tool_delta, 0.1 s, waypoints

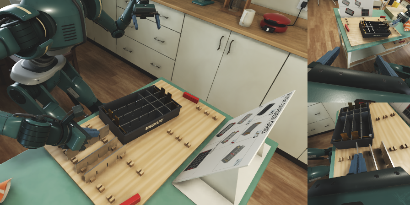R -130 545 478, 52 61 60, 75 1 -66, 2. L 19 404 1099, 28 56 -78, -94 0 -33, 110. Base. Camera 633, 8 63 77, 99 -12 0

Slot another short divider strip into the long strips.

R540500470499501500498 L501501500500500500500 B499500500
